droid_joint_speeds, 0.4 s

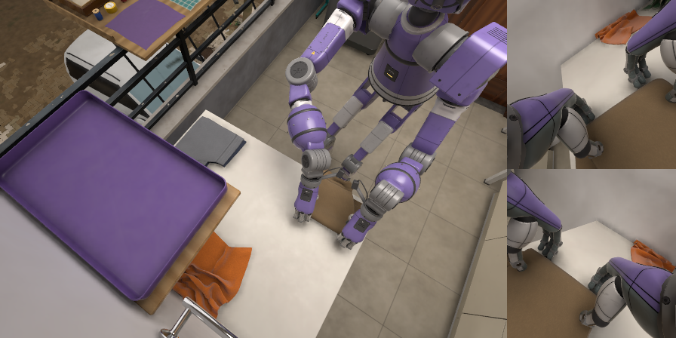R joints 92 -2 -85 61 52 -52 43, 561 173 827, -13 10 -99, 87 49 -7, 44, tips 15 17 124, 21 77 125, 4 77 126, -13 77 121. L joints 40 15 6 106 8 -90 16, 512 303 826, -9 -6 -99, -94 -32 10, 44, tips 15 -18 124, 21 -76 125, 4 -76 125, -13 -77 122. Torso joints 430. Base. Camera 856 250 1739, -24 -33 -92, -79 61 -1

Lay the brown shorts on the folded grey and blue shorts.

[-0.03, -0.02, 0.00, -0.04, -0.01, 0.03, -0.01, 0.54, 0.000, 0.000, 0.000, 0.000, 0.000, 0.000, 0.000, 0.000, 0.000, 0.000, 0.000, 0.000, -0.02, -0.01, 0.00, -0.04, -0.01, 0.05, 0.00, 0.55, 0.000, 0.000, 0.000, 0.000, 0.000, 0.000, 0.000, 0.000, 0.000, 0.000, 0.000, 0.000, 0.000, 0.000, 0.000, 0.000]
